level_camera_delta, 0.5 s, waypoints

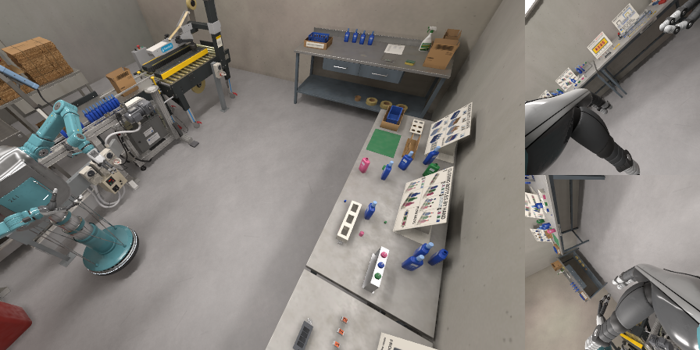R -1093 881 655, 50 -38 77, 37 90 21, 96, tips 15 -12 123, 21 106 124, 4 106 125. L -1048 963 900, 0 100 0, -89 0 45, 96, tips 15 12 123, 21 -106 124, 4 -106 125. Base. Camera 1308, -6 77 63, 100 7 0

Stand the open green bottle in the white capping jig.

R553488279650574550500t500500500i500500500m500500500 L500499500
